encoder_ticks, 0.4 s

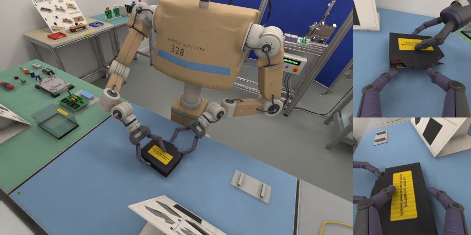R joints 41 10 -42 66 -61 -17 127, 439 19 41, 13 73 -67, 94 -32 -16, 72, tips 0 -45 146, 0 44 146. L joints -5 27 -56 118 22 -41 118, 336 76 30, 70 -43 -57, -35 -90 26, 61, tips 0 39 146, 0 -39 146. Torso joints 583. Base. Camera 794 249 682, -66 -28 -69, -44 90 6
2516,2160,1569,2804,1355,1850,3497,72,0,-45,146,0,44,146,1987,2354,1412,3395,2300,1583,3388,61,0,39,146,0,-39,146,583,0,0,2048

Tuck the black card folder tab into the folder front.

2507,2161,1561,2813,1369,1835,3487,71,0,-44,147,0,44,146,1987,2355,1412,3395,2299,1585,3390,61,0,39,146,0,-39,146,583,0,0,2048
